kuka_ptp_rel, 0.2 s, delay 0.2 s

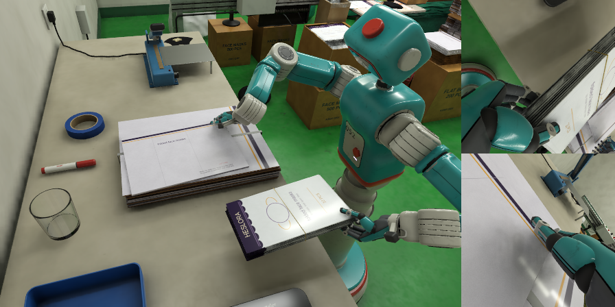R joints 121 18 -116 80 -99 104 -41, 441 -134 55, 12 -8 -99, 13 -99 9, 23, tips 45 58 57, 21 86 73, 4 95 74, -14 89 71, -30 74 63. L joints 131 108 -103 114 125 -70 123, 314 262 120, 52 -86 -1, -13 -9 99, 18, tips 10 -18 82, 15 -46 83, 3 -45 82, -8 -42 79, -18 -40 72. Torso joints 190. Camera 654 556 625, -24 -70 -67, -96 29 4

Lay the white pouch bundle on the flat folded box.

R: PTP_REL {A1 2.62, A2 2.42, A3 -1.24, A4 3.31, A5 -2.67, A6 -6.47, A7 -10.05}
R: GRIP(23.9)
L: GRIP(2.5)
